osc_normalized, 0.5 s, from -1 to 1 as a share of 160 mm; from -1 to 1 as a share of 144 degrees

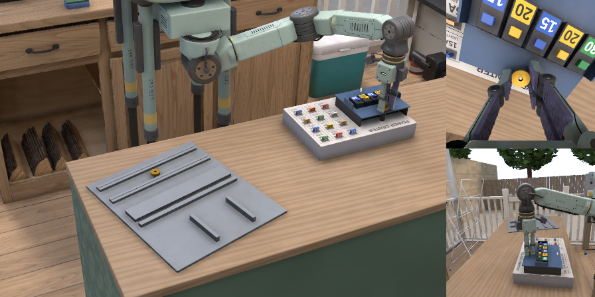R 626 433 972, 0 0 -100, -41 91 0, 23. Base. Camera 2031 -745 2005, -75 34 -56, 41 91 2

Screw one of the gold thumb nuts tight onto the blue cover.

[0.000, 0.000, 0.000, 0.000, -0.001, 0.000, 0.43, 0.000, 0.000, 0.000]
